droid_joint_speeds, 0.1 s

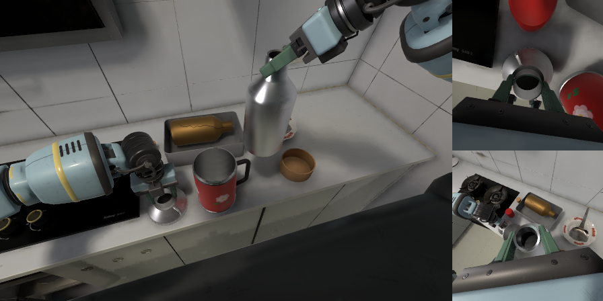R joints 95 59 -48 122 -90 81 19, 458 -208 434, 50 46 -74, 68 -73 0, 45. L joints 89 24 -97 93 -105 78 76, 451 86 64, -1 0 -100, 7 -100 0, 54. Torso joints 489. Base. Head -16 49. Camera 125 -21 610, 63 -18 -76, -27 -96 0

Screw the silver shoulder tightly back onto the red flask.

[0.07, -0.21, -0.07, 0.06, -0.13, 0.05, 0.24, 0.68, 0.00, 0.01, 0.00, 0.00, 0.00, -0.01, -0.01, 0.59, 0.000, 0.000, 0.000, 0.00, 0.00, 0.00]
